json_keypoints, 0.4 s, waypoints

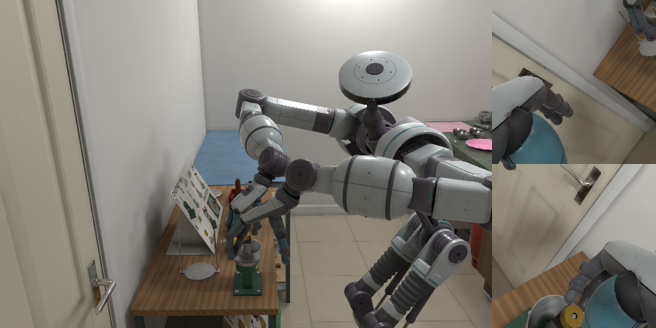R 629 164 1005, -1 -2 -100, 97 24 -1, 32, tips 22 31 153, 34 83 154, 9 84 154. L 633 430 1080, 11 25 -96, -91 42 1, 119, tips 22 13 151, 30 -130 153, 6 -130 155. Base. Camera 792 1395 1683, -13 -93 -33, -99 15 -3
{"right": {"points": [629.2, 166.4, 1125.3, 603.1, 157.5, 1005.6, 654.0, 170.3, 1005.0], "thumb": [21.7, 30.9, 153.3], "index": [34.4, 83.4, 153.9], "middle": [9.1, 84.0, 154.2]}, "left": {"points": [620.5, 400.6, 1195.4, 570.1, 459.3, 1080.2, 696.2, 400.8, 1079.2], "thumb": [21.8, 13.3, 151.5], "index": [30.1, -130.1, 153.4], "middle": [5.7, -130.4, 154.6]}, "base": [0.0, 0.0, 0.000]}

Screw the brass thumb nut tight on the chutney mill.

{"right": {"points": [631.4, 163.9, 1124.5, 613.6, 141.8, 1005.0, 645.2, 184.2, 1004.1], "thumb": [22.0, 30.4, 153.3], "index": [33.3, 84.4, 154.9], "middle": [9.1, 85.0, 154.1]}, "left": {"points": [620.5, 401.2, 1194.4, 570.0, 459.9, 1079.5, 695.6, 401.7, 1078.1], "thumb": [21.8, 13.4, 151.4], "index": [30.0, -130.2, 153.5], "middle": [5.8, -129.9, 154.5]}, "base": [-0.1, 0.3, 0.000]}
